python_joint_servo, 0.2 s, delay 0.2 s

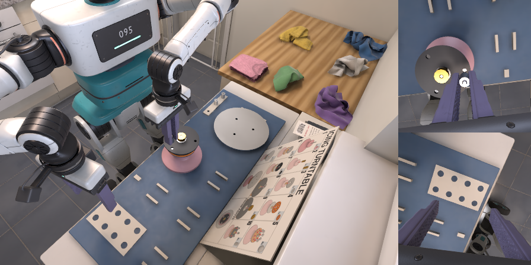R joints 92 70 -77 111 -84 104 -64, 404 -349 186, 0 0 -100, -97 -26 0, 90. L joints 113 -4 -104 80 -64 80 -98, 407 -86 172, -1 1 -100, 6 -100 -1, 16. Torso joints 337. Base. Camera 735 -376 746, -38 49 -78, 76 65 4
right.servo_j([1.601, 1.222, -1.336, 1.934, -1.467, 1.816, -1.111])
right.gripper.move(0.090)
left.servo_j([1.970, -0.070, -1.818, 1.404, -1.121, 1.392, -1.704])
left.gripper.move(0.016)
torso.move(0.337)
base.move(0.000, 0.000, 0.000)

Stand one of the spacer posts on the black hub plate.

right.servo_j([1.600, 1.223, -1.335, 1.934, -1.467, 1.817, -1.112])
left.servo_j([1.966, -0.069, -1.821, 1.408, -1.128, 1.383, -1.701])
left.gripper.move(0.008)
